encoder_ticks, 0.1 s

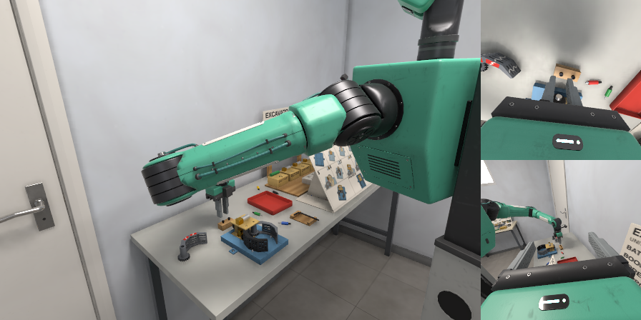R joints 50 45 -34 99 -44 66 -61, 583 -147 435, -7 100 -7, 100 7 5, 110. L joints 43 68 -62 109 -110 79 63, 490 402 70, 0 -1 -100, 42 -91 1, 22. Torso joints 705. Base. Camera -344 689 546, 87 -39 -30, -42 -91 -5
2622,2560,1661,3169,1548,2797,1349,110,2537,2823,1345,3288,792,2952,2766,22,705,0,0,2048

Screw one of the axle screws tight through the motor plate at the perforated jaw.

2622,2560,1661,3169,1548,2797,1349,110,2531,2823,1343,3285,787,2943,2768,22,705,0,0,2048
